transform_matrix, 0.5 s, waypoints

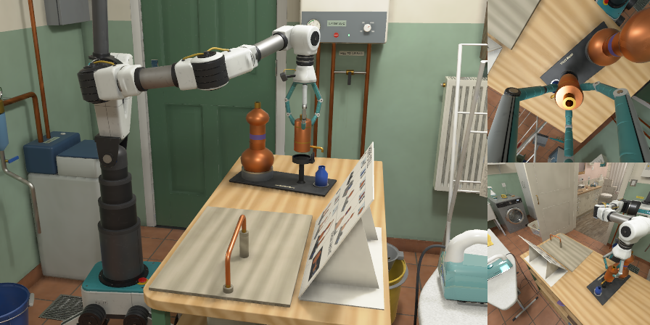R 701 -62 1048, 0 1 -100, 0 100 1, 52, tips 0 -32 198, 28 16 199, -28 16 199. Base. Camera 624 -1845 1522, -7 94 -33, 100 7 -1
matrix: -1.000 0.004 -0.004 0.701 0.004 1.000 0.015 -0.062 0.004 0.015 -1.000 1.048; gripper: 0.052; thumb: 0.000 -0.032 0.198; index: 0.028 0.016 0.199; middle: -0.028 0.016 0.199
base: 0.000 0.000 0.000

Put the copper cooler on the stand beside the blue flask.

matrix: -1.000 0.003 0.000 0.701 0.003 1.000 0.017 -0.063 0.000 0.017 -1.000 1.048; gripper: 0.037; thumb: 0.000 -0.015 0.194; index: 0.004 0.002 0.191; middle: -0.003 0.002 0.191
